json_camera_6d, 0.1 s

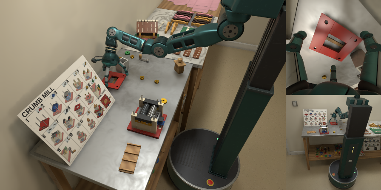R -177 -115 1256, 0 72 69, 30 -66 69, 148, tips 0 -84 152, 73 42 152, -73 42 152. Base. Camera 1700, 0 -72 -69
{"arm": {"position": [-0.177, -0.115, 1.256], "rotation": [-0.954, -0.206, 0.219, 0.301, -0.662, 0.686], "gripper": 0.148, "thumb": [0.000, -0.084, 0.152], "index": [0.073, 0.042, 0.152], "middle": [-0.073, 0.042, 0.152]}, "base": [0.000, 0.000, 0.000]}

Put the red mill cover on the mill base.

{"arm": {"position": [-0.177, -0.103, 1.269], "rotation": [-0.953, -0.207, 0.219, 0.301, -0.662, 0.686], "gripper": 0.148, "thumb": [0.000, -0.085, 0.152], "index": [0.073, 0.043, 0.152], "middle": [-0.073, 0.042, 0.152]}, "base": [0.000, 0.000, 0.000]}
